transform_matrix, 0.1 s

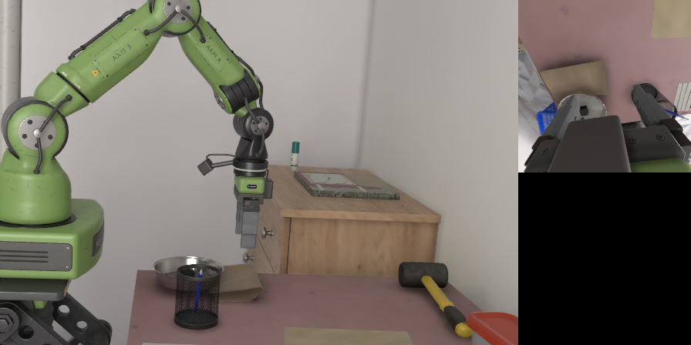R 415 92 139, 0 0 -100, 0 -100 0, 94. Camera 247 -1250 493, 14 98 -17, 99 -13 7
matrix: 1.000 0.001 -0.001 0.415 0.001 -1.000 0.001 0.092 -0.001 -0.001 -1.000 0.139; gripper: 0.094

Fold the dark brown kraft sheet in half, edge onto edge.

done
